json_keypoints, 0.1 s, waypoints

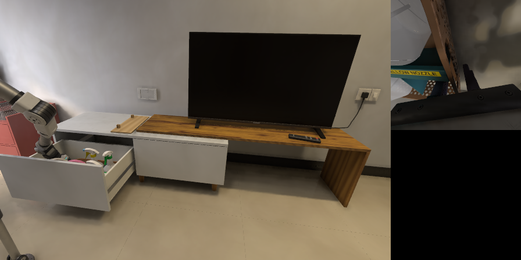R 603 -24 174, 38 -18 -91, -15 96 -25, 32. Base. Camera -245 -1028 905, 91 19 -38, 22 -98 3
{"arm": {"points": [557.1, -2.5, 283.4, 606.4, -48.8, 180.9, 598.8, 0.6, 167.9]}, "base": [0.0, 0.0, 0.000]}

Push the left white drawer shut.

{"arm": {"points": [543.1, 2.9, 333.4, 590.7, -43.8, 230.3, 583.1, 5.6, 217.4]}, "base": [0.0, -0.2, -0.001]}
